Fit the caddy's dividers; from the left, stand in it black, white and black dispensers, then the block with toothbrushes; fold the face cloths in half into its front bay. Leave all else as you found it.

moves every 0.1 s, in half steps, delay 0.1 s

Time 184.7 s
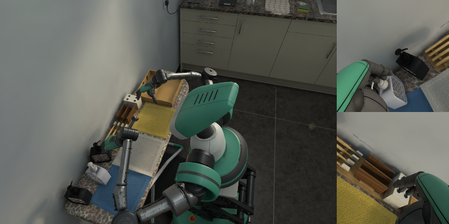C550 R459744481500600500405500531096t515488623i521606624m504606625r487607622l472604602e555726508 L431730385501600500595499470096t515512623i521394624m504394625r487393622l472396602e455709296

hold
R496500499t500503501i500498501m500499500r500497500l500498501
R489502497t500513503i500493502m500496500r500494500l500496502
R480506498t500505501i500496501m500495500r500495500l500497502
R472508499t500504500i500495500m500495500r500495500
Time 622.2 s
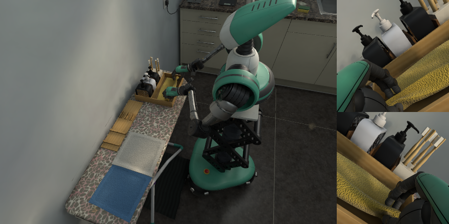C550 R507778566468595505408467524017t515530624i523562625m507563625r490541562l478539558e615700585 L492778517471594515588533467017t515470624i523438625m506438625r490460565l479461559e533735416

Rr500500502 Ll500500501
Rt500498500i500503500m500502500r500500502 Lt500501499i500497499m500497500
R502498499t500498500r500500502 L502498499
Rt500495500i500505500m500505500 L502496499t500504500i500496500m500496500
R502496499r500499501 L502496499t500504500i500496500m500496500
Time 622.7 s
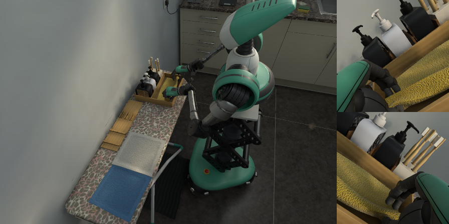C550 R507778566468595505408467524021t515529624i523565625m506564625r490541564l478539559e615699585 L492778517471594515588533467020t515471624i523436625m506436625r490460566l478461560e533735416

R501494497t500496500i500504500m500505500r500499501 L500496500t500505500i500495500m500495500
R502494499 L502494499i500496500
R502494499t501497500i500503500m500503500 L502492499t500503500i500497500m500497500
R502492499 L502492499m500498500
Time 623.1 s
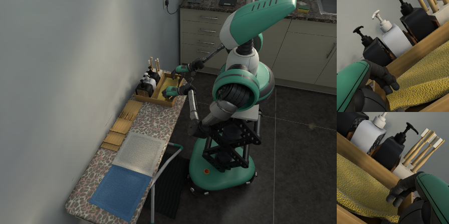C550 R508777566468594505408467524030t514525624i523569625m506570625r490540566l478539559e615699585 L492777517471594515588533467030t515476624i523430625m506431625r490460566l478461560e533735416

R500488500t500497500i500502500m500502500 L499488498t500502500i500498500m500498500e492496501
R500482500t500498500 L499482498e489494499
R498474501499500498500t500497500i500503500m500503500 L498476501499500496500t500503500i500497500m500497500
R498466501498500494500 L499468503498500494500
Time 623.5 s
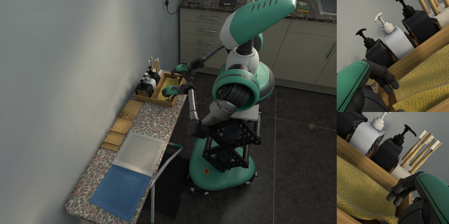C550 R508774566468595505408468524036t515521624i523572625m506572625r490540566l478539559e615696586 L492774517471594515588533467035t515478624i524428625m506428625r490460566l478461560e532734416

R496460501497500491500t500496500i500504500m500504500 L496460501497500491500t500504500i500496500m500496500
R492456501496500489500 L494454502496500489500
R491456503498500488500t500496500i500504500m500504500 L491456503494500487500t500505500i500496500m500496500
R491462503498500488500 L491462503494500489500
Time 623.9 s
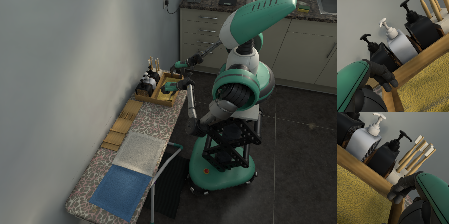C550 R507767566473596503407473524043t515518624i523576625m506576625r490540566l478539559e614691588 L492767517476596513590527466042t514481624i524424625m506424625r490460566l478461560e530733417

R494474500497500492500 L494474502497500492500
R498488501 L498488501
hold
hold
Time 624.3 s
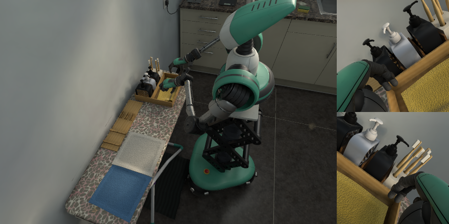C550 R506762566479598502405479525048t515516624i523578625m506578625r490540566l478539559e613688589 L491762518482598511592521466048t514485624i524422625m506422625r490460566l478461560e529732419

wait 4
R500500500
hold
hold
B500503500
B500510500
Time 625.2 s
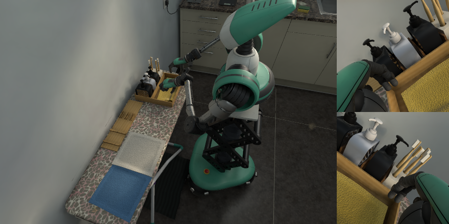C550 R506762566478598502405479525048t515516624i523578625m506579625r490540566l478539559e613688589 L491762518482598511592521466048t514485624i524422625m506422625r490460566l478461560e528732419

B500522500
B500533500
R497496491 B500543500
B499551500
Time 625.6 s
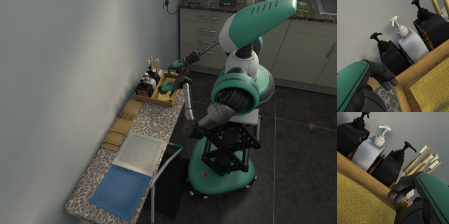C550 R503762557478598501405479525048t515516624i523578625m506579625r490540566l478539559e611688581 L488762508482598510592521466048t514485624i524422625m506422625r490460566l478461560e526732411

B499557500
B499560500
B500561500
B500560500
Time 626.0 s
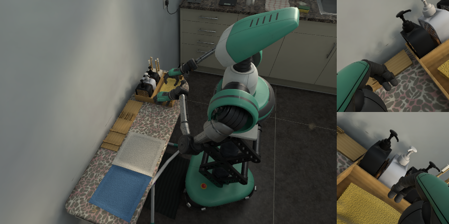C550 R495762530478598502405479525048t515516624i523578625m506579625r490540566l478539559e602688553 L480762482482598511592521466048t514485624i524422625m506422625r490460566l478461560e518732383

B500555500
B499549500
B499540500
B500530500
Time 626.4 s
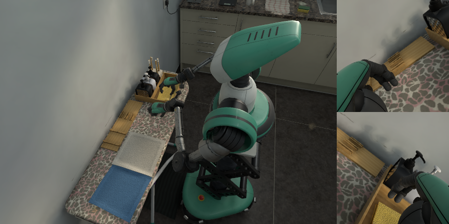C550 R489762510479598502405479525048t515516624i523578625m506579625r490540566l478539559e596688533 L473762461482598511592521466048t514485624i524422625m506422625r490460566l478461560e512732363

B500518500
hold
hold
hold
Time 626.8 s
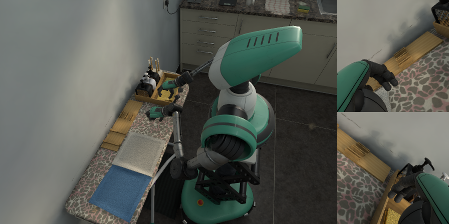C550 R487762506479598502405479525048t515516624i523578625m506579625r490540566l478539559e595688529 L472762457482598511592521466048t514485624i524422625m506422625r490460566l478461560e510732359

hold
hold
hold
hold
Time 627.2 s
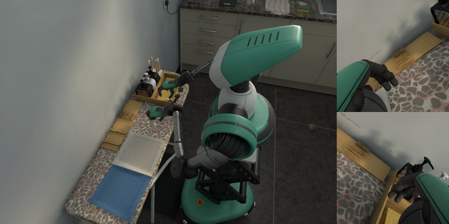C550 R488762506479598502405479525048t515516624i523578625m506579625r490540566l478539559e595688529 L472762457482598511592521466048t514485624i524422625m506422625r490460566l478461560e510732359

hold
hold
hold
R493500485t500499500 L493500485
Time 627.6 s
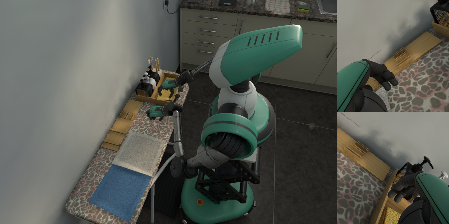C550 R488762507478598502405479525048t515516624i523578625m506579625r490540566l478539559e595688529 L472762458482598511592521466048t514485624i524422625m506422625r490460566l478461560e510732359

R486500469499500498500t500498500i500501500m500501500 L486500469499500498500t501501500i500499500m500499500
R479502450499500496500 L478502453499500496500
R473502437498500494500t500498500i500502500m500502500 L472504440498500494500t500502500i500498500m500498500
R467502427498500494500 L469506430498502494500
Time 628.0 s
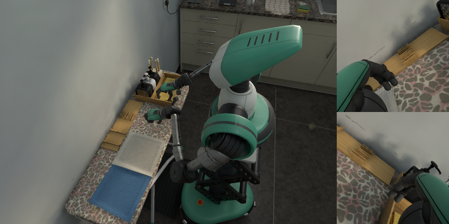C550 R484763497481598501405481525050t515514624i523579625m506580625r490540566l478539559e590697527 L468762449484598510592519466050t515486624i524421625m506421625r490460566l478461560e510732351

R466502423500502494500t500498500i500502500m500502500 L465504425498502494500t500502500i500498500m500498500e490486432
R465502421500502494500 L464504423497500492500e490482432
R465504421498500494500t500498500i500502500m500502500 L464504423497500492500t500502500i500498500m500498500e493480435
R465504421498500494500 L466504423496500495500e498478435
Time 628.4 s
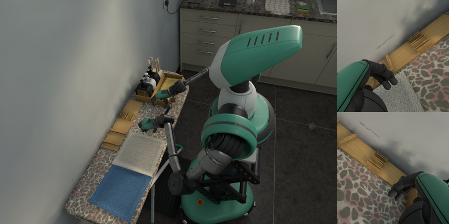C550 R478763483485599500405486526054t515512624i523581625m506581625r490540566l478539559e582707522 L462763435488599509593514465054t515488624i524419625m506419625r490460566l478461560e508729340

R465504421498500494500t500498500i500502500m500502500 L464504423496500495500t500502500i500498500m500498500e498474437
R465502421498500494500 L464504423498500494500e499472439
R465502421498500494500t500498500i500502500m500502500 L465504425497502492500t500502500i500498500m500498500
R465504421500502494500 L465504425497502492500
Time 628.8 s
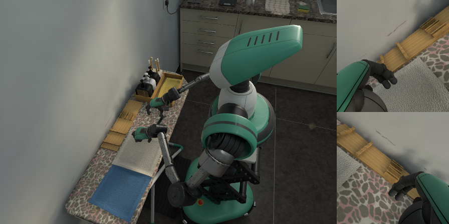C550 R469765464490599498404491526058t515510624i523583625m507583625r490540566l478539559e567720510 L454764417493600507593509464058t515490624i524417625m506417625r490460566l478461560e508723324

R466504423500502494500t500498500i500502500m500502500 L465504425498500494500t500502500i500498500m500498500
R467508425498500494500e440520446 L465510425498500494500
R467512427498500494500t500498500i500502500m500502500e444514447 L466514429498500494500t500502500i500498500m500498500
R469524437498500494500i500502500 L467524439498500494500t500502500m500498500
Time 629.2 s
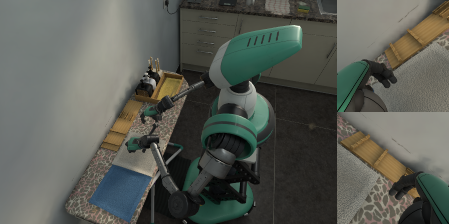C550 R463766451494600498404495527061t515509624i523585625m507585625r490540566l478539559e557724501 L447766403497600505593505463061t515491624i524415625m506415625r490460566l478461560e509718316

R472532448498500494500t500498500i500502500m500502500 L471532451498500494500t500502500i500498500m500498500
R479534463499500496500 L477534463498500494500
R483526474499500498500 L485528473
R491516486 L494516487497500499500
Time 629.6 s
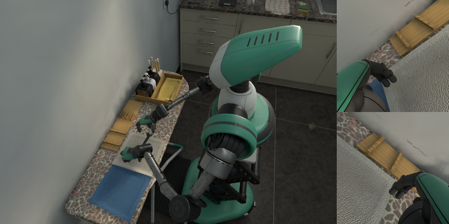C550 R458773440498600497404499527065t515507624i523587625m507587625r490540566l478539559e548727490 L442773393501600504593501463065t515493624i524413625m506413625r490460566l478461560e510714310

L499506496
R500500500498500501500 L500500500500500500500
hold
L500498500
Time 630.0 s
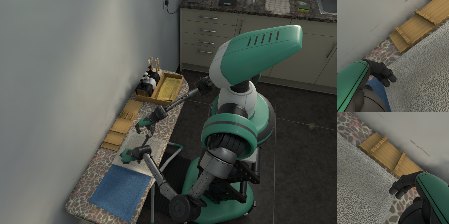C550 R457774439498600496404499527065t515507624i523587625m507587625r490540566l478539559e548727489 L441774393501600504593500463065t515493624i524413625m506413625r490460566l478461560e510714311

hold
hold
hold
L501500502
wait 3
